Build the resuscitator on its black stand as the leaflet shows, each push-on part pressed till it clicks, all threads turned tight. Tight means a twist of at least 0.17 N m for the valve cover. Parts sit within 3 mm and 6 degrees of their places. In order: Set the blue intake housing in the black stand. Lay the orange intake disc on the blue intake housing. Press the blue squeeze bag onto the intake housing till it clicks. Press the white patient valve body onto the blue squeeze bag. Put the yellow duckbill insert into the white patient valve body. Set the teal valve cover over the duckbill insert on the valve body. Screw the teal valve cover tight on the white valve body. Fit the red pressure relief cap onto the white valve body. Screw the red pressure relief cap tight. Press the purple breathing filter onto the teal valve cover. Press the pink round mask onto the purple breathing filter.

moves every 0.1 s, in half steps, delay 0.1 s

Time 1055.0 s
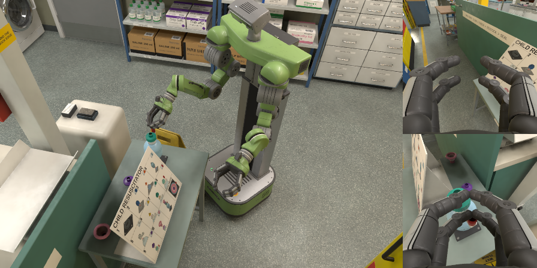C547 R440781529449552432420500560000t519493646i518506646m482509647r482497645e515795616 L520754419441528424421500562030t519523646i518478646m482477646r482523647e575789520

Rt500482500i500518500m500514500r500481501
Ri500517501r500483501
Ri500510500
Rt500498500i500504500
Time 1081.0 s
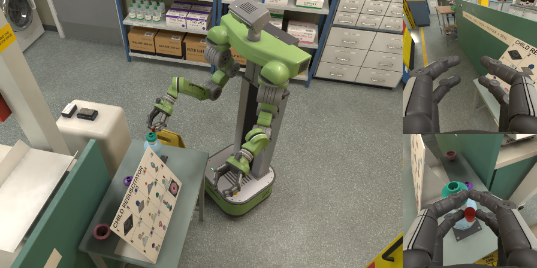C547 R440784529449552432420500560000t519492646i518505646m482515647r482484647e516797616 L520754419441528424421500562030t519523646i518478646m482477646r482523647e575789520

hold
R500504504t500501499i500498498m500496498r500504498
R502510502t500495500i500506500m500500499r500500499
R502510502t500488501i500514501m500505500r500495500
R502504502t500486501i500516501m500507500r500494500
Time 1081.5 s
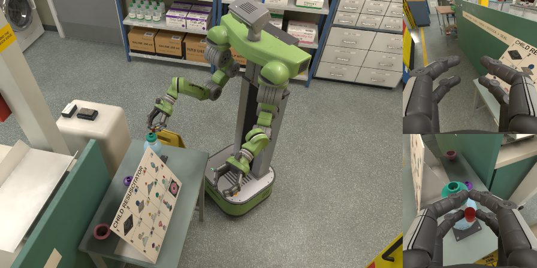C547 R440786529449552432420500560002t519490646i518507646m482516646r482483646e516798617 L520754419441528424421500562030t519523646i518478646m482477646r482523647e575789520

Rm500507500r500494500
Ri500507500m500504500
R500500502m500501500
hold
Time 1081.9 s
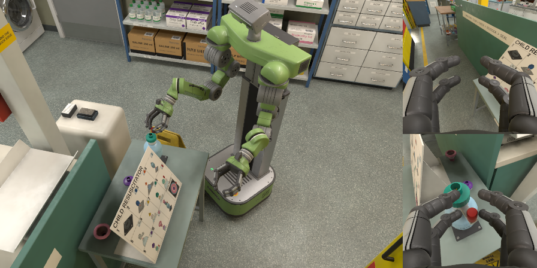C547 R440786529449552432420500560028t519478647i518522647m482523646r482478646e516798617 L520754419441527424421500562030t519523646i518478646m482477646r482523647e575789520

R500496502
R502482502
R502468502
R502456502
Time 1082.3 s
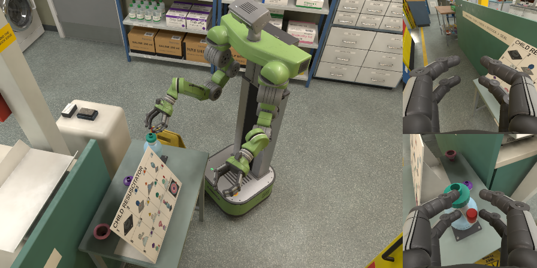C547 R440784529449552432420500560029t519477647i518522647m482523646r482477646e515797616 L520754419441527424421500562030t519523646i518478646m482477646r482523647e575789520

R500448500500498500500t500497500i500503500m500503500r500498500
R494442484500492500500t500495500i500506500m500505500r500495500
R484442466500486500500t500495500m500505500
R469464442500480500500
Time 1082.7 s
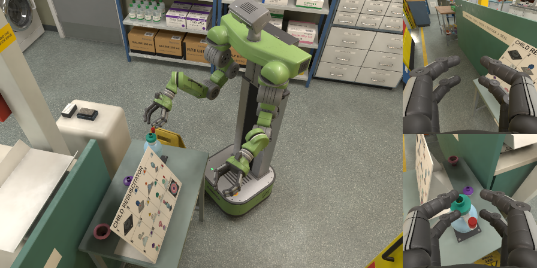C547 R439773526451552430418500557036t519474647i518526647m482525646r482474646e509790610 L521754419441527424421500562030t519523646i518478646m482477646r482523647e575789520

R453490423500476500500
R441508417498474500500
R437518421498476500500
R439528425498476500500
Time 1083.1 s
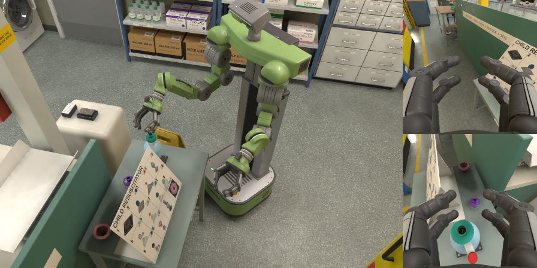C547 R429772509465553423409500542040t519472647i518528647m482528646r482472646e495784598 L520754419441528424421500562030t519523646i518478646m482477646r482523647e575789520

R443538429498476500500
R447552435498476502500
R453568441498478502500
R461582453498480500500
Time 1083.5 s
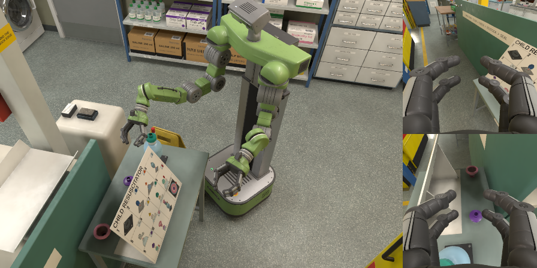C547 R418781494479553418403500525040t519472647i518528647m482528646r482472646e483780590 L520754419441527424421500562030t519523646i518478646m482477646r482523647e575789520

R468588464498482500500
R478588474498486500500
R486584484500488502500
R490574492500492502500
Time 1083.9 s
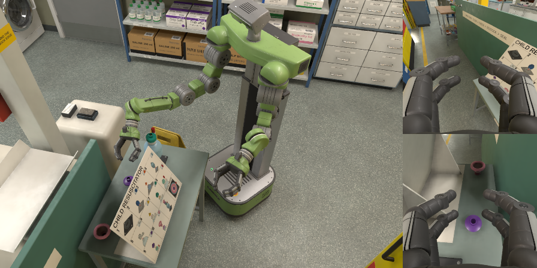C547 R412799486490552415401501512040t519472647i518528647m482528646r482472646e477782586 L520754419441528424421500562030t519523646i518478646m482477646r482523647e575789520

R492562496500494500500
R494548498500496500500
R496534498
R500518500
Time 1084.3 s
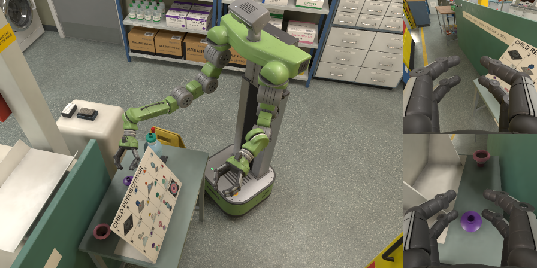C547 R410811484494552415400501508040t519472647i518528647m482528646r482472646e475784586 L520754419441527424421500562030t519523646i518478646m482477646r482523647e575789520

R502506502
hold
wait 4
R500496502
hold
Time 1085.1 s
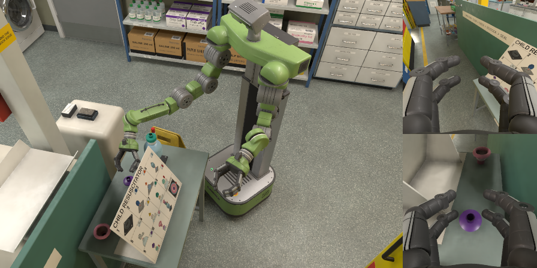C547 R410813484493552415400500508040t519472647i518528647m482528646r482472646e475784586 L520754419441527424421500562030t519523646i518478646m482477646r482523647e575789520

hold
hold
R502514500498498500500
R502530496
